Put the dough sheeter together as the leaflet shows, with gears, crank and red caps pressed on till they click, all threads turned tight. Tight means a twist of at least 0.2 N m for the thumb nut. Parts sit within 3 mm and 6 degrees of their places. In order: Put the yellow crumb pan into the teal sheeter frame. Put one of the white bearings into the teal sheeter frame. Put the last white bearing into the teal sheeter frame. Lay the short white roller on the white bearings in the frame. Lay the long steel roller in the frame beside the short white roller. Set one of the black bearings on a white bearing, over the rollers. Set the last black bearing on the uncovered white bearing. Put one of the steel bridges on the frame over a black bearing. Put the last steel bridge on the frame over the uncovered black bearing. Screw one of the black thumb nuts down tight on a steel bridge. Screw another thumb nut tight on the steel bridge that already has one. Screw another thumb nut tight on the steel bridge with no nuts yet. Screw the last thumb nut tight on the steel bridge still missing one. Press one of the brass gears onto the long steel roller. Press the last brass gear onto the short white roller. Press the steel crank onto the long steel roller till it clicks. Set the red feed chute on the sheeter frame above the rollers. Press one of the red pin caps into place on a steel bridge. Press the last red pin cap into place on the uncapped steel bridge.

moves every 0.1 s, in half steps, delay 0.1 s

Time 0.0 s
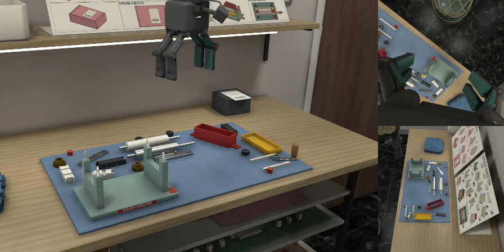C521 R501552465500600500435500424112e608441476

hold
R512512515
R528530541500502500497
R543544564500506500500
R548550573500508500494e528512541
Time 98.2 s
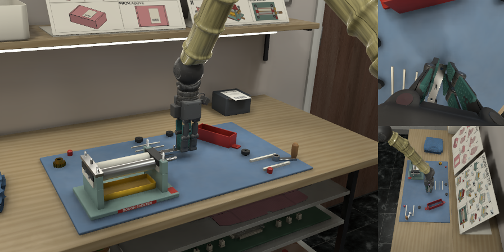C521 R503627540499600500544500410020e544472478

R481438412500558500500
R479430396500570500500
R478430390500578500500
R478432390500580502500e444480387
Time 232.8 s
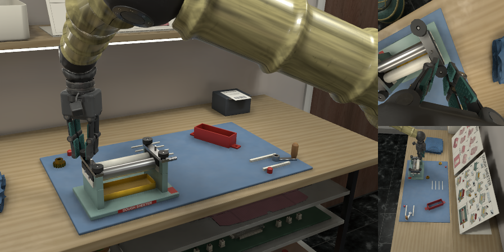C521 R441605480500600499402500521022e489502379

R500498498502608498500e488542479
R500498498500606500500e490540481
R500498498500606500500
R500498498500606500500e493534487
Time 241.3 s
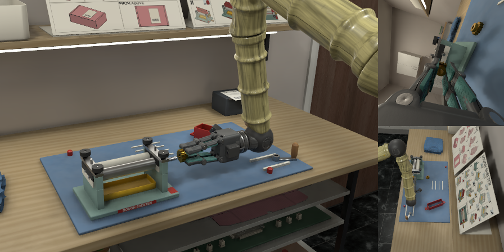C521 R504616500413501451501600500019e538498494

hold
hold
hold
hold
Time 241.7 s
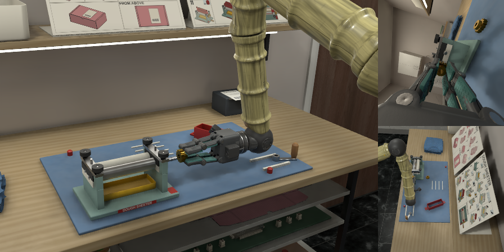C521 R504616498413500451500600500019e538498494

R500504500
R500506500
R500506502
hold
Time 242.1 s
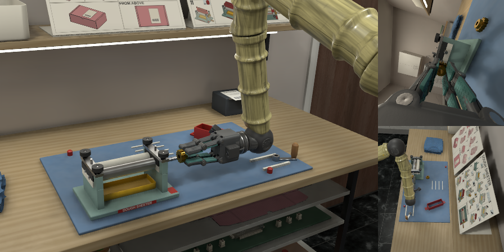C521 R504616498413500451500600500019e538498495

hold
hold
R496504502
R494504501
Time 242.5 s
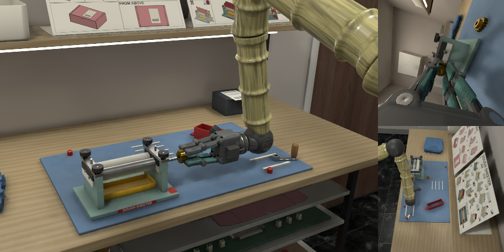C521 R504616498413500451500600500019e539500496

R492504497
R491502495
R491500495
R491498495
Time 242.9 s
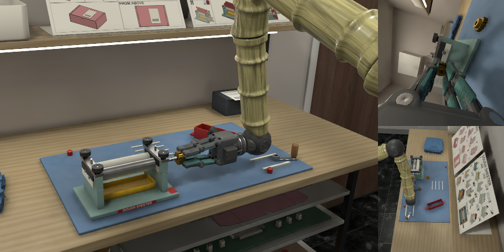C521 R503617497413500451500600500019e539501496

R491496493
R489496489
R487496487
R502498496
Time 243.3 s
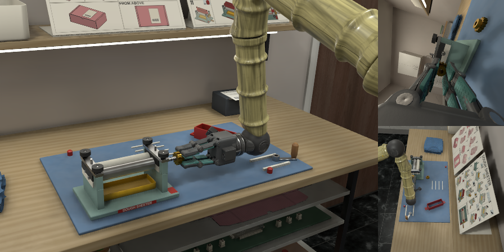C521 R502617498413500451500600499019e539500496

R502496496
R501496494502500500490
hold
hold
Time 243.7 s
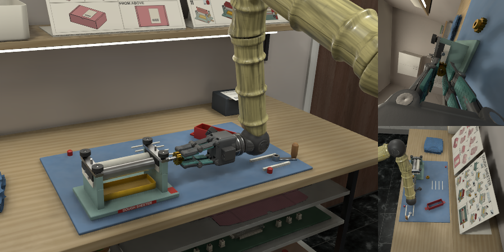C521 R502617498413500451500600500018e538499495

R501496492
R503496494
R506496495
R508496499
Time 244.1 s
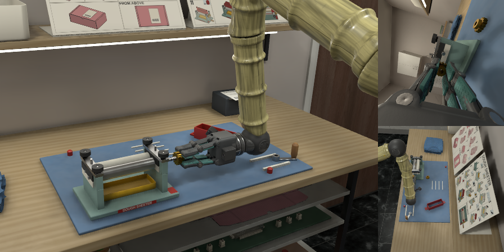C521 R502617498413500451500600500018e538498494

hold
hold
hold
hold
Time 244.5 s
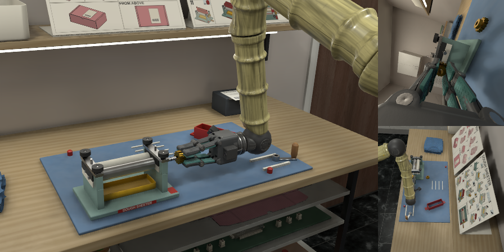C521 R503616498413500451500600500018e538498494

hold
hold
R500504502
R498506502
